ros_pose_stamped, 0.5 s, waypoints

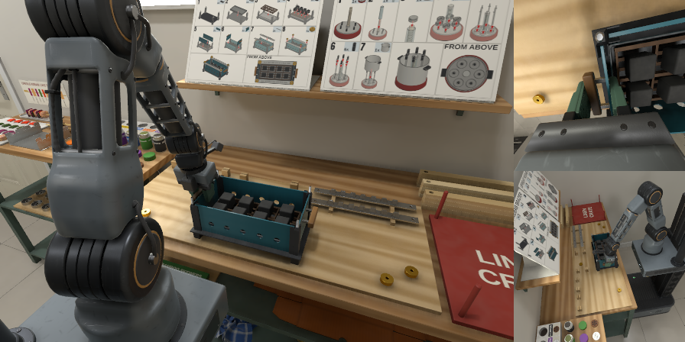R 415 85 104, 21 0 -98, 1 -100 0, 31. Base. Camera -120 -298 560, 79 32 -52, 36 -93 -3
pose: {position: {x: 0.4155, y: 0.0846, z: 0.1044}, orientation: {x: -0.995, y: -0.007, z: -0.104, w: 0.002}}
gripper: {position: 0.0314}
base: {forward: 0.0000, left: 0.0000, turn_left: 0.000}

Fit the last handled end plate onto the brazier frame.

pose: {position: {x: 0.4151, y: 0.0847, z: 0.1043}, orientation: {x: -0.995, y: -0.007, z: -0.104, w: 0.002}}
gripper: {position: 0.0433}
